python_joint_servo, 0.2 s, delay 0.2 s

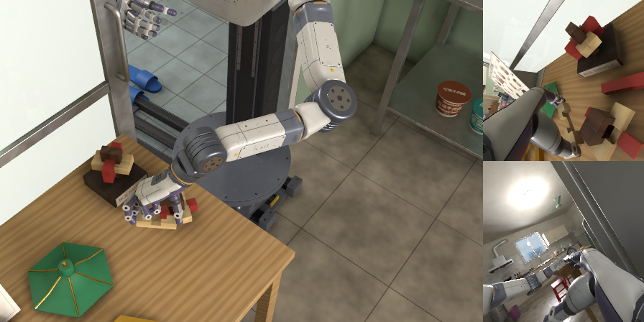R joints 1 25 -13 143 85 -47 31, 321 -2 280, -29 94 -15, 86 33 39, 96, tips 15 -12 123, 21 106 124, 4 106 125, -13 107 122, -28 104 102. L joints 57 44 -52 79 72 -59 -39, 675 261 73, 23 15 -96, -54 84 0, 84, tips 15 1 125, 24 -98 127, 6 -96 126, -10 -42 56, -22 -42 51. Torso joints 639. Camera 1147 766 1089, -54 -34 -77, -58 82 5
right.servo_j([0.016, 0.435, -0.221, 2.498, 1.482, -0.828, 0.549])
right.gripper.move(0.096)
right.move_thumb(0.015, -0.012, 0.123)
right.move_index(0.021, 0.106, 0.124)
right.move_middle(0.004, 0.106, 0.125)
right.move_ring(-0.013, 0.107, 0.122)
right.move_little(-0.028, 0.104, 0.102)
left.servo_j([0.989, 0.762, -0.904, 1.383, 1.265, -1.032, -0.676])
left.gripper.move(0.084)
left.move_thumb(0.015, 0.001, 0.125)
left.move_index(0.024, -0.098, 0.127)
left.move_middle(0.006, -0.096, 0.126)
left.move_ring(-0.010, -0.042, 0.056)
left.move_little(-0.022, -0.042, 0.051)
torso.move(0.639)

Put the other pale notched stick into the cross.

right.servo_j([0.016, 0.435, -0.221, 2.497, 1.484, -0.828, 0.548])
left.servo_j([0.997, 0.742, -0.871, 1.283, 1.503, -1.146, -1.114])
left.gripper.move(0.069)
left.move_thumb(0.015, -0.018, 0.127)
left.move_index(0.023, -0.091, 0.128)
left.move_middle(0.006, -0.083, 0.125)
left.move_little(-0.021, -0.041, 0.051)
